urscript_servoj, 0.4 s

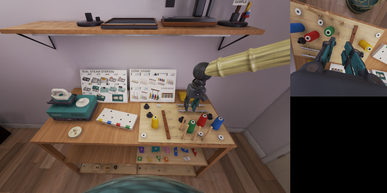R joints 143 39 29 122 -62 -56 52, 617 -234 255, -1 1 -100, 0 100 1, 30. Torso joints 706. Base. Camera 135 3 742, 75 5 -66, 6 -100 0
servoj([2.4919, 0.6853, 0.5117, 2.1271, -1.0869, -0.9735, 0.9122])
rq_move(186)
set_torso([0.706])
set_base([0.000, 0.000, 0.0000])

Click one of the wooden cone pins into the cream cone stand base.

servoj([2.4736, 0.6818, 0.4958, 2.1350, -1.1149, -0.9450, 0.9258])
set_base([0.000, 0.000, -0.0005])
